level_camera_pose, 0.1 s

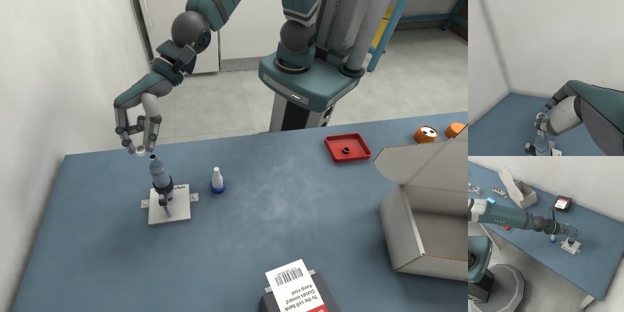R -176 364 318, 8 70 -71, -99 -3 -14, 7, tips 17 32 125, 15 64 126, 6 44 68. Base. Camera 576, 0 78 63, 100 0 0
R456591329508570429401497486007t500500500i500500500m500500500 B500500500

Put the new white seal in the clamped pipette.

R459593330509570430401497485000t501506499i501494498
